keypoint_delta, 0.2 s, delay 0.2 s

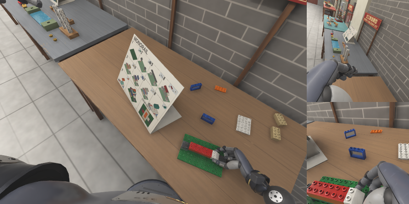R 267 634 164, -66 69 29, 38 -2 92, 14, tips 17 26 124, 15 66 125, 7 45 63, -10 43 56, -22 42 51. L -278 121 370, 54 56 63, 72 8 -69, 96, tips 15 12 123, 21 -106 124, 4 -106 125, -13 -107 122, -28 -104 102. Base. Head 13 55. Camera 681, 0 82 57, 100 0 0

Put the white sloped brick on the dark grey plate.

R500513501507502511496503485t503540482i508462480m500499500r500500500l500500500 L501500501500500500500500500
